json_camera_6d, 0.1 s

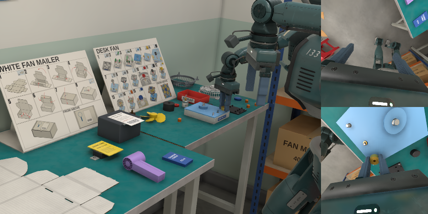R 274 0 1995, -7 94 33, -53 -31 79, 22. L 240 -35 1180, -8 94 33, -4 -33 94, 110. Base. Camera 679, 8 -94 -33
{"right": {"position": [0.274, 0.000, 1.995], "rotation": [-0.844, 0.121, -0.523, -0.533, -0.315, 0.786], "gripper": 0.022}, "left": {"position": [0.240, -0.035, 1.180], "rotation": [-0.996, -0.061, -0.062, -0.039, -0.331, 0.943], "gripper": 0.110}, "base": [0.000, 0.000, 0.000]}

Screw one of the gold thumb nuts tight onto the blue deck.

{"right": {"position": [0.274, 0.000, 1.995], "rotation": [-0.844, 0.122, -0.523, -0.533, -0.315, 0.786], "gripper": 0.032}, "left": {"position": [0.240, -0.035, 1.180], "rotation": [-0.996, -0.061, -0.062, -0.038, -0.331, 0.943], "gripper": 0.110}, "base": [0.000, 0.000, 0.000]}
